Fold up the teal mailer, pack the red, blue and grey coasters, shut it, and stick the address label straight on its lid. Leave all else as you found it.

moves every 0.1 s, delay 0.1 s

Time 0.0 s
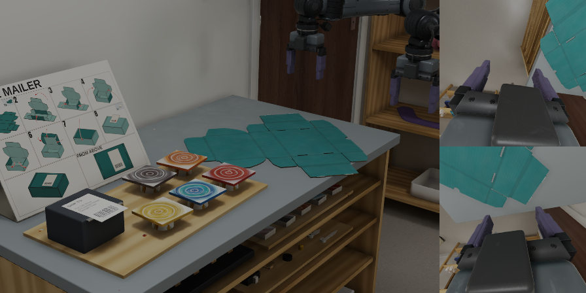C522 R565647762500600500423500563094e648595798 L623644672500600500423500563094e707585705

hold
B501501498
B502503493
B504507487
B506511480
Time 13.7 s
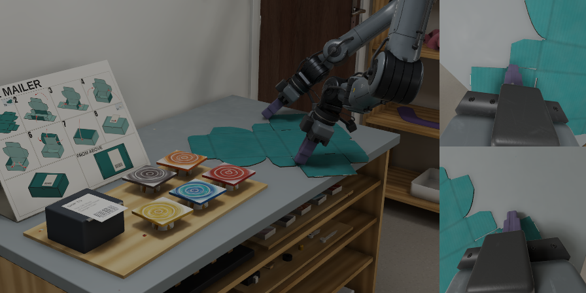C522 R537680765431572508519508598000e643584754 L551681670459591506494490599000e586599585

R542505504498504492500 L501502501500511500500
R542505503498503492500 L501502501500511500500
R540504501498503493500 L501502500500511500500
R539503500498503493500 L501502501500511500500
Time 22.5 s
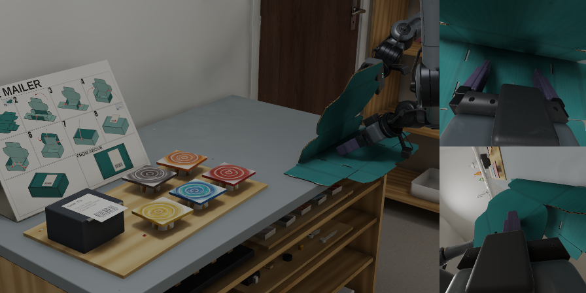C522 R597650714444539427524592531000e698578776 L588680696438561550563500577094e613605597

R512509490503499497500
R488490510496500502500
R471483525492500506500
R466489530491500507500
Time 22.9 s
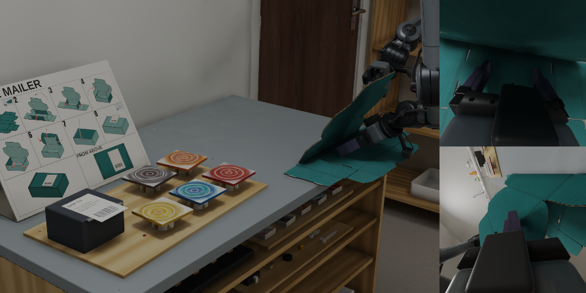C522 R596650715444537426522593530000e698578775 L588680696438561550563500577094e613605597

R466499530491501506500
R466506530492502506500
R467513529492505506500
R467518528492508506500
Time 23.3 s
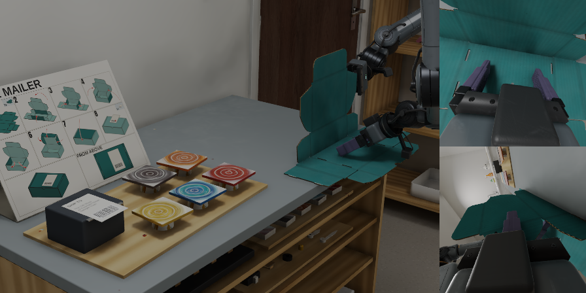C522 R583651727439524424515597519000e688582774 L588680696438561550563500577094e613605597

R469524526494510505500
R470528525497511503500
R479522518499509501500
R491510507
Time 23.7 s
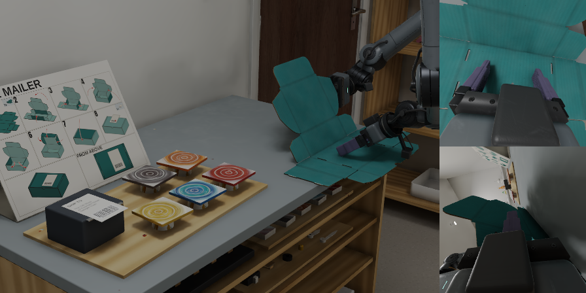C522 R570661739428513432510599509000e672588765 L588680696438561550563500577094e613605597

R499503502501502500500
hold
hold
hold
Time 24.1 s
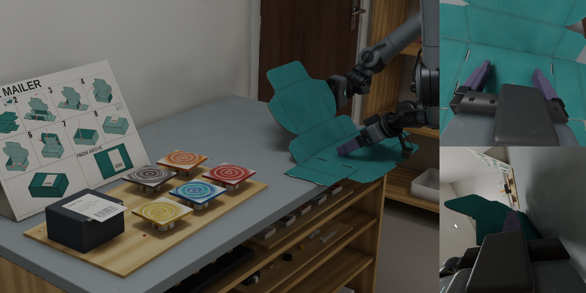C522 R569662740426514434510599509000e669589763 L588680696438561550563500577094e613605597

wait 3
R520497517
R538494534
R548492542501499500500
R546490534504496501510
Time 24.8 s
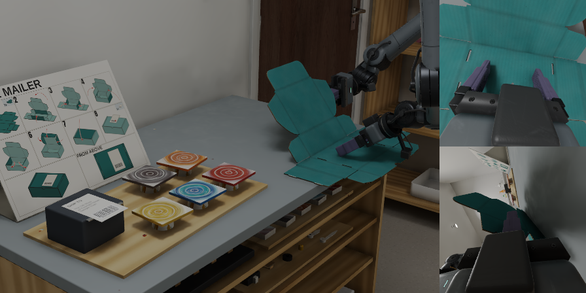C522 R580661749426514434511599510000e680586769 L588680696438561550563500577094e613605597

R543489512512490503509
R539489490520484504516e528467529 L502503497
R534490475523481504500 L506492494
R529491469524480505513 L511480490
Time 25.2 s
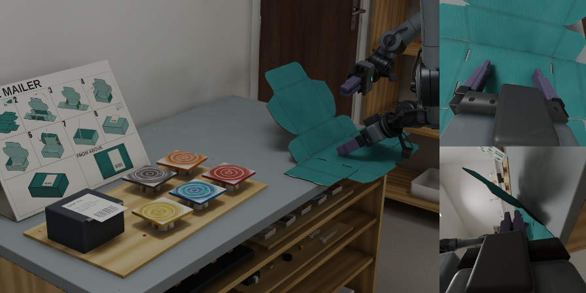C522 R598656751437527427503594533009e692573781 L589680695439561550563500577094e613605595

R526492467525479505500 L518480486500500500500
R523492468525479505511 L524489481501500501500
R518494469524480505500 L527496479e512495489
R511498467524480504508 L528500478501499501500e512495491
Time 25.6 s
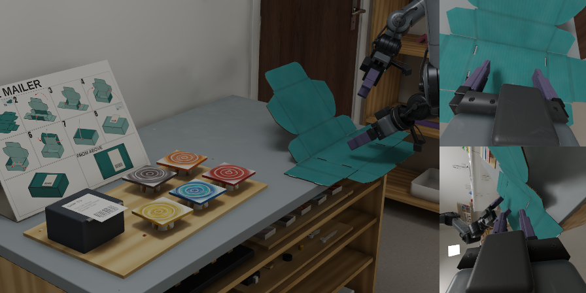C522 R608653739455549425485578560031e696564786 L596673689439561550563500577094e616603590

R498503465525480504500 L527502478501499502500
R486507464525480505507 L527502479
R478510464525480505500e448507495 L527502479501500501500
R473512463525480505508e437508489 L527502479501500501500e524490490
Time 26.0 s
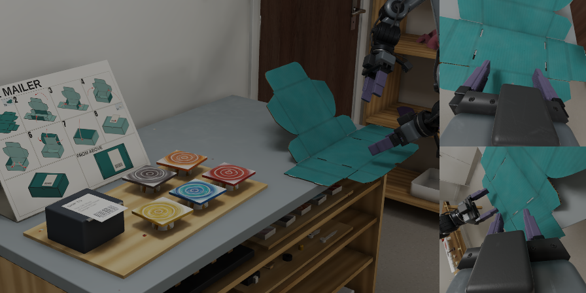C522 R608654724472573438459550576046e687562788 L608673680437559551563500578094e622601586

R470513464525480504500 L527502479501499502500e526489490
R471515464525480504506 L528503478e526488493
R472521466524482505500 L524509481501500501500e527488496
R475530470521484504500 L520517484501500501500e524491502
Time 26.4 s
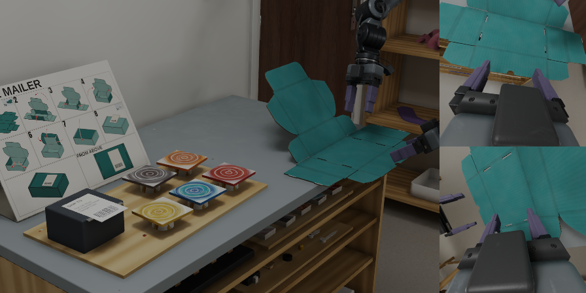C522 R595659708483591462433517572060e658566780 L620674670436557551562500578094e632596582

R484543481513490502500 L513526490
R493550493506496501500 L504532498
R500538500 L497532505
R501518501 L491528508
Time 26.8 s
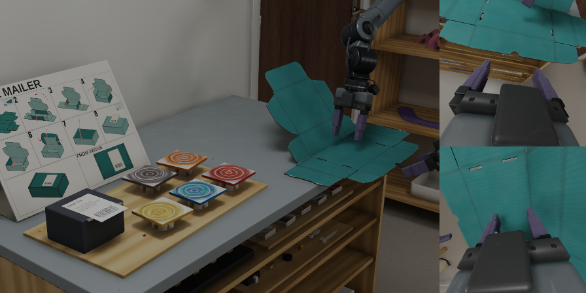C522 R587677699484597480422500562060e641574764 L625685665435556552562500578094e640595586

R500509501 L481515513
R501508501 L477503517
L484498511
R501507501
